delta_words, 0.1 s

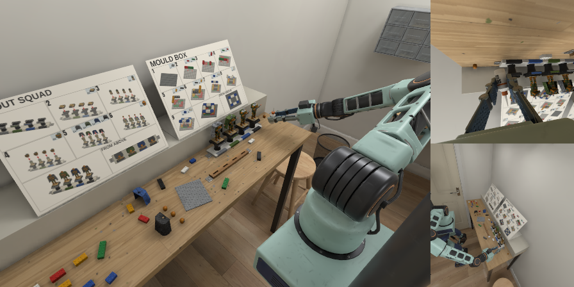R 276 561 930, -79 43 45, -42 15 -89, 25. Base. Camera 635, 1 61 79, 100 -1 0

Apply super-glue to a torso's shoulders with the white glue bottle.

R left 1 up 28 tipaway 14 ccw 8 tipright 7 close 3 B500500500
